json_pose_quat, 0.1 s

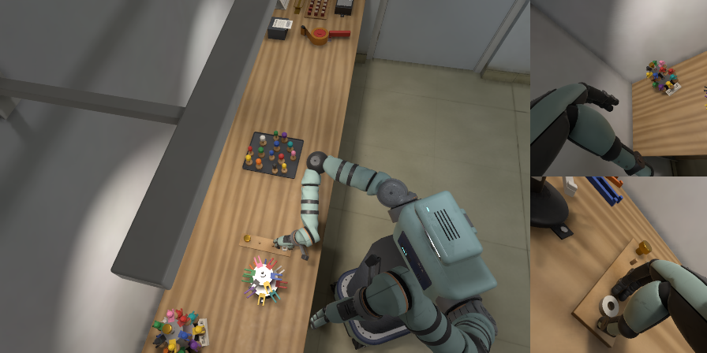R 484 -269 20, 0 0 -100, 87 -50 0, 34, tips 12 16 104, 18 62 105, 3 62 105. L 486 111 641, 0 0 -100, -100 0 0, 81, tips 13 10 103, 18 -89 104, 3 -90 105. Base. Camera 626 193 1498, -10 -49 -87, -95 30 -6
{"right": {"position": [0.484, -0.269, 0.020], "rotation": [0.002, 0.866, 0.500, 0.001], "gripper": 0.034, "thumb": [0.012, 0.016, 0.104], "index": [0.018, 0.062, 0.105], "middle": [0.003, 0.062, 0.105]}, "left": {"position": [0.486, 0.111, 0.641], "rotation": [0.000, -0.707, 0.707, 0.000], "gripper": 0.081, "thumb": [0.013, 0.010, 0.103], "index": [0.018, -0.089, 0.104], "middle": [0.003, -0.090, 0.105]}, "base": [0.000, 0.000, 0.000]}

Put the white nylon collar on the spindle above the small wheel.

{"right": {"position": [0.484, -0.269, 0.018], "rotation": [0.002, 0.866, 0.500, 0.000], "gripper": 0.024, "thumb": [0.013, 0.021, 0.104], "index": [0.018, 0.057, 0.105], "middle": [0.003, 0.058, 0.105]}, "left": {"position": [0.487, 0.111, 0.641]}}
